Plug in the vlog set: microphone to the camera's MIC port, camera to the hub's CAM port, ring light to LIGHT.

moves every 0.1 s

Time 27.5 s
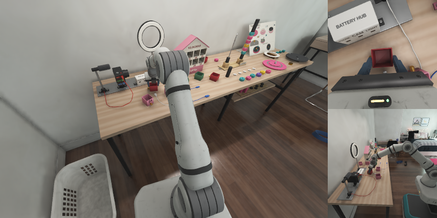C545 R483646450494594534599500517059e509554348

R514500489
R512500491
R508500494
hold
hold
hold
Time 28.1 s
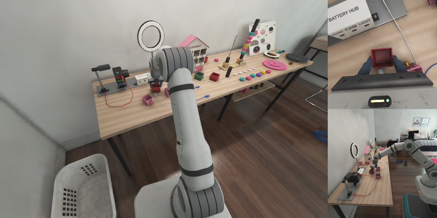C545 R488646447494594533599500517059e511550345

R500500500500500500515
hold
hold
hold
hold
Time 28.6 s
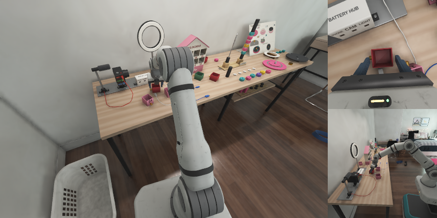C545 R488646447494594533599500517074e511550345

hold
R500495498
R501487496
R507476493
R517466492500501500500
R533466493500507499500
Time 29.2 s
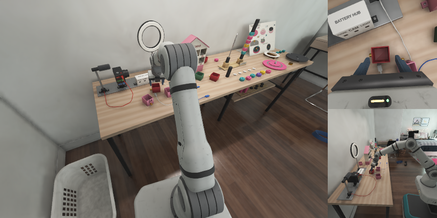C545 R491638444494594534599500517074e514545341

R550475499499518497500
R561488504499528495494
R561497507501535494500
R558500507504538493489
R557502508506539492500
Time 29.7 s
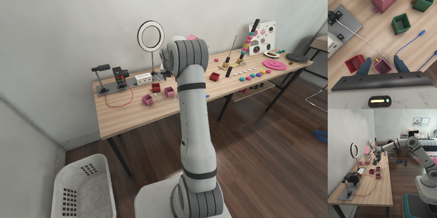C545 R518631446518593532595492470063e520543341

R557503509509538492495
R556502508512538491500
R557503508514537491494
R557507509516535491500
R555514509515528492496
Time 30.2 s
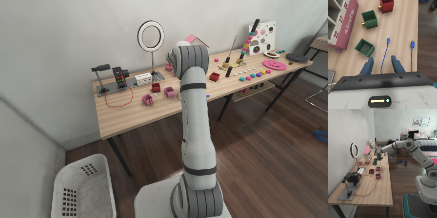C545 R546633450550582528557493418052e524550347

R547521509511519494500
R534524508506510497500
R520523506503504499500
R510515503
hold
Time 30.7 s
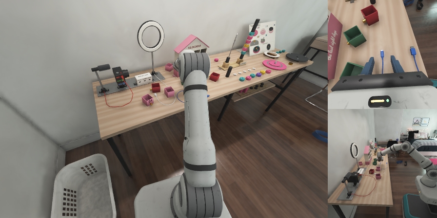C545 R562643454560576527540500409048e528557354

R501502500
hold
hold
R502509502500500500487
R504517503500500500474
R508523505
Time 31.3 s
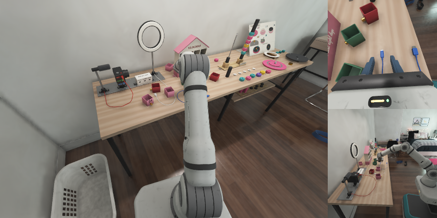C545 R563647454560576527541500409041e529560355

R510520506500501500500
R510516504
R507510503
R503505501
R501503501
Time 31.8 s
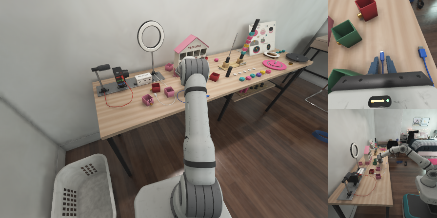C545 R566654456560576526540500408022e530565359

hold
R500502500
hold
hold
R500501500500500500478
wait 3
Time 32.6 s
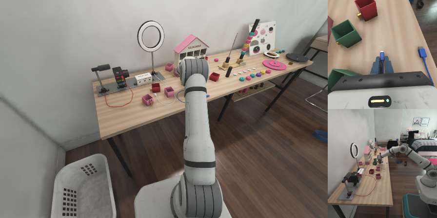C545 R566654456560575526540500408012e530565359

hold
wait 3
R499492500
R499481499
R496465498500499500500
R492455495499498501500
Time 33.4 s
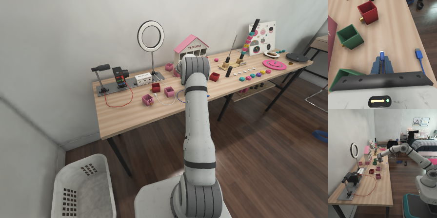C545 R566647456560575526540500408012e530561357

R483447492498494502500
R476443488496491503500
R466444484494485504500
R458450481493481506500
R451456479493476506500
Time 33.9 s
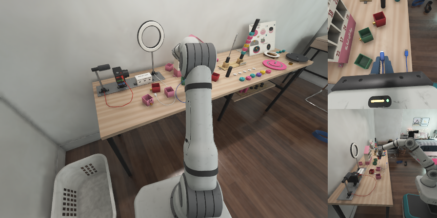C545 R552621450550581531558496418012e527545342

R446462478494473506500
R440469479495471506500
R437475480496470506500
R433482482498470505500
R430489483499470504500
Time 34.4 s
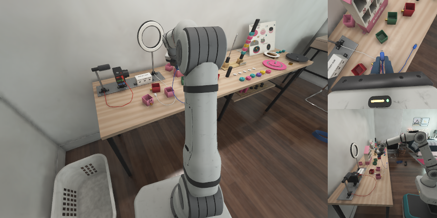C545 R522606440523587543590498456012e522531325

R429496486501470504500
R429502488503470503500
R429509491505470503500
R428515492507470502500
R431522496509472501500
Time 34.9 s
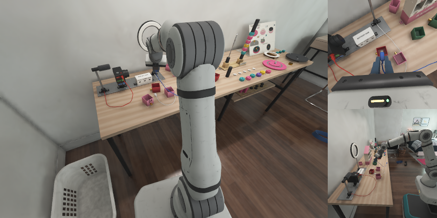C545 R487607434494585552600504506012e516528318

R435529498510474501500
R441539502509477501500
R447546505508482500500
R448547504506487500500
R448544501505492500500
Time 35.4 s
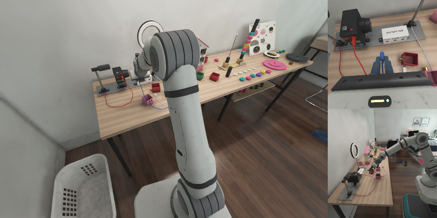C545 R458626434473577558591501541012e507535325

R450533497
R455523494
R465512493500499501500
R476507494
R487502497
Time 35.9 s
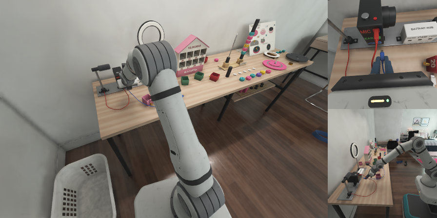C545 R438637432471575559590500545012e496541330

hold
R499500499
hold
hold
hold
R500500501
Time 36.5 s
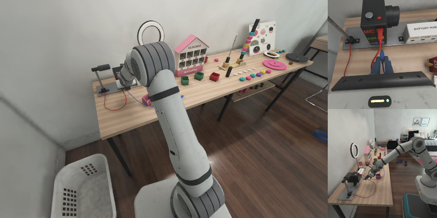C545 R437637431471575559590500545012e495542330

R499500503
R498500505
R497500506
R497499506
R497500506
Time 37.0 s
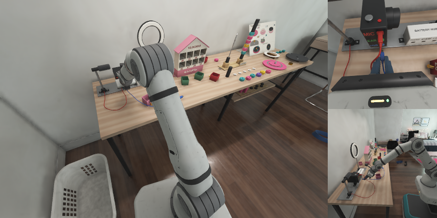C545 R436637434471575559589500545012e494543331

R498500505
R498500505
R498499505
R497500505
R497500505
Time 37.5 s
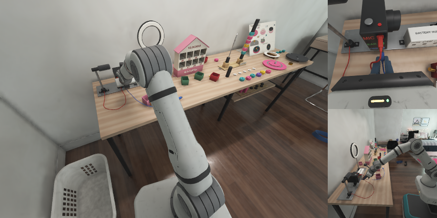C545 R434637436471575559590500545012e494545333

R497499506
R498499505
R498500505
R498500505
R497500506
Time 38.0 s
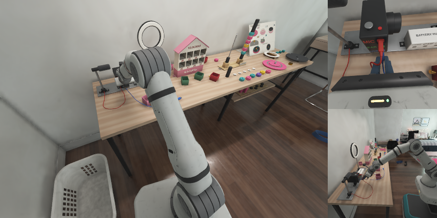C545 R433637438471576558590500545012e493547334

R496500507
R495500509
R495500509
R494500511
R493500512
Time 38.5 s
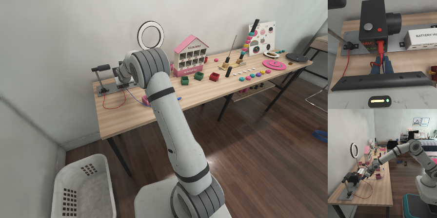C545 R433637439472577558590500544012e492548336

R493500512
R494501511
R499501501500500500500
R499500501501500501500
hold
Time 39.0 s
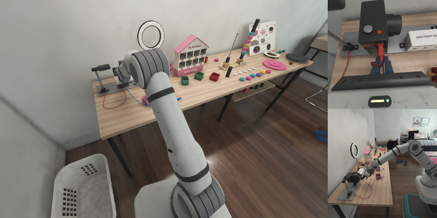C545 R433637440472576558590500544012e492548335

hold
hold
hold
R499500499501500501500
R500500498
R500499497
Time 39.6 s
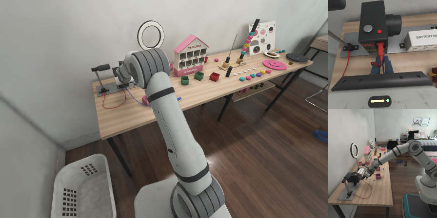C545 R433637440471575559590500544012e492548335

hold
hold
R500499499500500500500
hold
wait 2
R500499499500500500513
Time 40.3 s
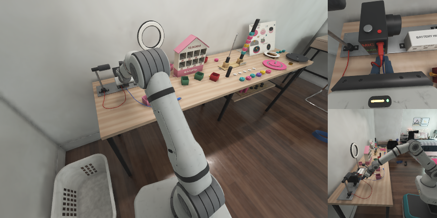C545 R433637440471575559590500544012e492548335

hold
hold
hold
hold
hold
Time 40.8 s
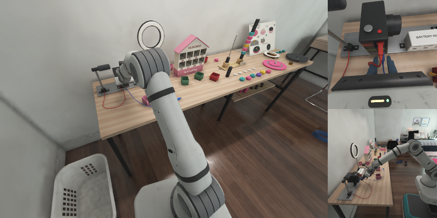C545 R433637440471575559590500544025e492547335

R502499497
R505495489
R510490479
R515483468
R524481464499501500500
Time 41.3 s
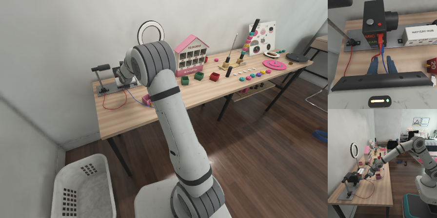C545 R438632430471575559590500544025e496541329

R540483465496504501500
R555489473492510502504
R565497483487520503500
R567502491483528504508
R567505495482534504500
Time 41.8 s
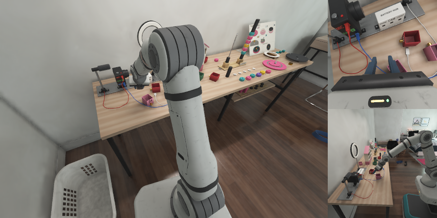C545 R466629420483584551598510515033e508530318

R567505496483537503504
R567504496485538501500
R567504497487539499505
R567503497490539498500
R567505497492539497504
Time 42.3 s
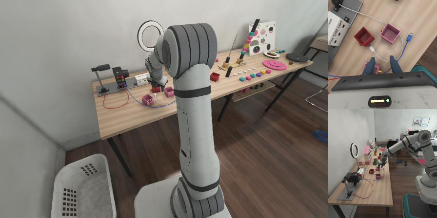C545 R499631418511594533586507450046e515530320

R568508497494537496500
R564514498496531495500
R552523500498521496500
R537528501499512497500
R521526503
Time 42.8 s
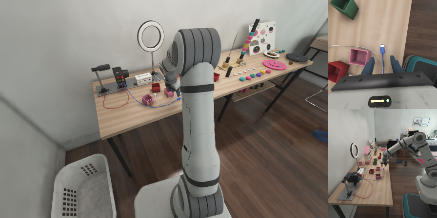C545 R524640417528594521560500420046e520533327

R510519502
R504510501
hold
hold
R501508503500501500491
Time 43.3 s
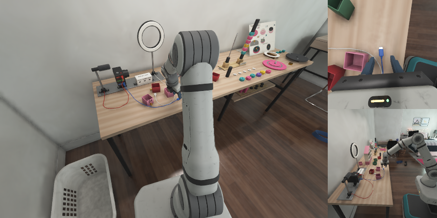C545 R526644418528594521560500420046e521535330

R503517506500501500480
R505523507500501500500
R505521507
R504516504
R502510503
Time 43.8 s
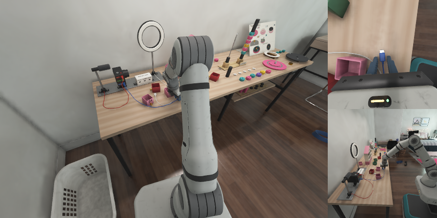C545 R528654421528594520559500419026e521540336

R501505501
R501503500
R501502500
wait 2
R500501500500501500474
R500500500
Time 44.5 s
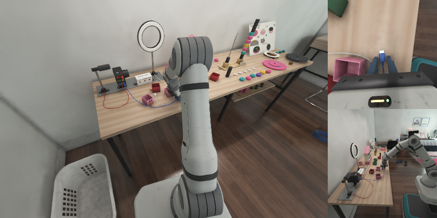C545 R528655421528594520559500419026e521540337

hold
hold
hold
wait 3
R500492500
R500482500
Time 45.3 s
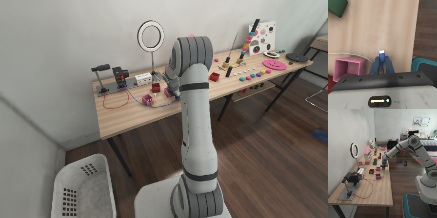C545 R528654421528594520559500419016e521540337

R498468499500499500500
R496458497500498500500
R492447496499495501500
R488441494498491501500
R482439493497485501500
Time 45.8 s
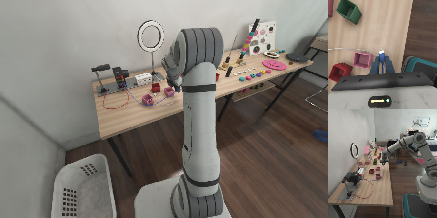C545 R525632420526594521564500423016e522532326

R476440491497480501500
R470442491497477502500
R463447492497475502500
R454456500497473502500
R447465509498473502500
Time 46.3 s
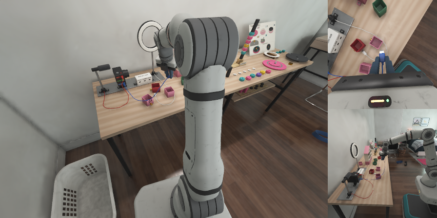C545 R508604417514596525589499454016e520526314

R442480520499473502500
R441493527500473501500
R443506533502473501500
R447516536503473501500
R457529537503473501500
